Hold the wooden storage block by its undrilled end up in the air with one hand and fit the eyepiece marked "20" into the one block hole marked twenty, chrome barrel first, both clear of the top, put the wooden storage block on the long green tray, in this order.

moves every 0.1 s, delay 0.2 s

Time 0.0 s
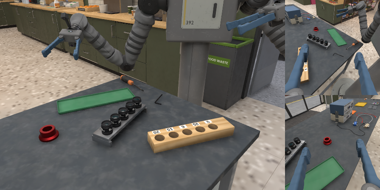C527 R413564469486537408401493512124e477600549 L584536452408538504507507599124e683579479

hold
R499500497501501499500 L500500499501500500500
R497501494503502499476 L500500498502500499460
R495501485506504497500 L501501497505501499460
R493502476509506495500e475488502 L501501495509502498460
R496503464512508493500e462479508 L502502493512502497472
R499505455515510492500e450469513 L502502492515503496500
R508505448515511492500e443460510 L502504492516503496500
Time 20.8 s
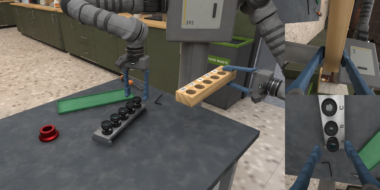C527 R495603443500600501409500541064e429518490 L584580453431501572497400499037e673585477

R500511500
hold
hold
R500500500500500500460
R500500500500500500460
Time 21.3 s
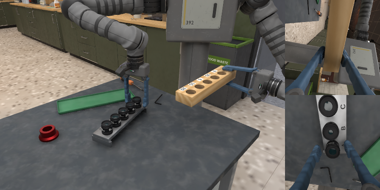C527 R495608443500600500409500541064e430520489 L584580453431501572497400499037e673585477

R500500500500500500460
R500500500500500500460
R500500500500500500462
hold
hold
hold
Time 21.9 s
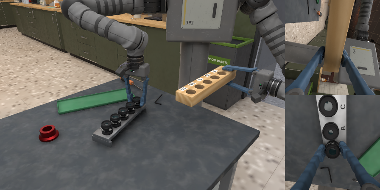C527 R495608443500600500409500541036e430520489 L584580453431501572497400498037e673585477

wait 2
R500495500
R500489500
R500479500e499488502
R501471500
R503461498
R508452495500501500500
R516446489500503500500
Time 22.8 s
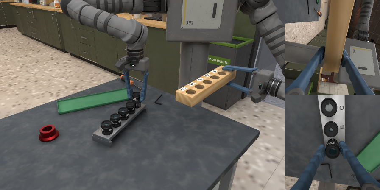C527 R496599442500600500409500541036e429515490 L584580453431501572497400498037e673585477

R525444482501505500500
R533446477501506500500
R539449473501507499500
R543454471501508499500e534474459
R547460468501509499500
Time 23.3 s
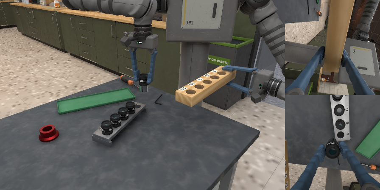C527 R506576435500600500412500547036e436506480 L584580453431501572497400498037e673585477

R550467465501509499500
R553475464500510499500
R555483462500510499500
R555490463500510499500
R548499467500508499500
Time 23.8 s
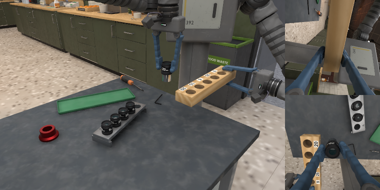C527 R527562420502600502419500559036e455498462 L584580453431501573497400498037e673585477

R536506475500507499500
R521511485
R509512493499502499500
R502509498
hold
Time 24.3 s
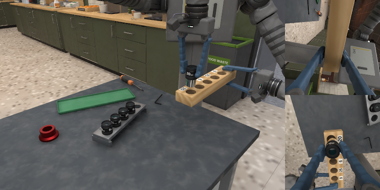C527 R542564410503600503425500566036e469499452 L584580453431501572497400499037e673585477

R500501500
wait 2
R499503499500500499500
R499506498
R499508498
R499506499
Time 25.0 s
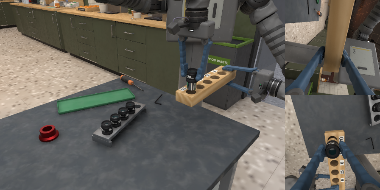C527 R542566410504600502425501566036e468501452 L584580453431501572497400499037e673585477

R500505500
R500504500
R500504500
R500504500
hold
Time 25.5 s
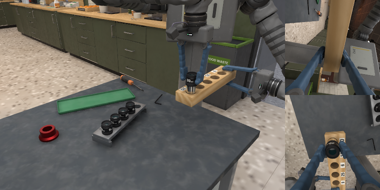C527 R542569409504600502425501566036e468502452 L584580453431501572497400498037e673585477

hold
hold
R500500500
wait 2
R500503500
R500506500501500500500
R500509501
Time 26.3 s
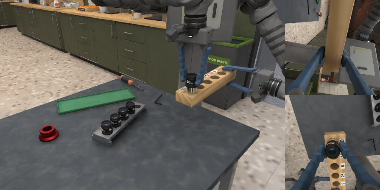C527 R542570409504600502425501566036e468503452 L584580453431501572497400498037e673585477

R501511501
R501511501
R501510500500500499500
R500508500
R500507500
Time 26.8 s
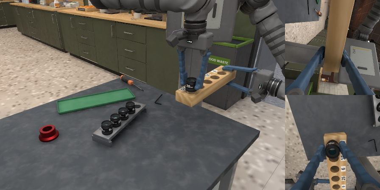C527 R542574410504600503425501566036e468506451 L584580453431501572497400498037e673585477

hold
hold
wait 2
R500500501500500500540
R500500501500500500540
R500500500500500500540
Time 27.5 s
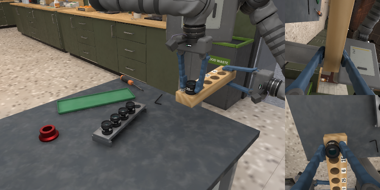C527 R542576410505600503425501566036e468507451 L584580453431501572497400498037e673585477

R500500500500500500540
R500500500500500500528
hold
hold
hold
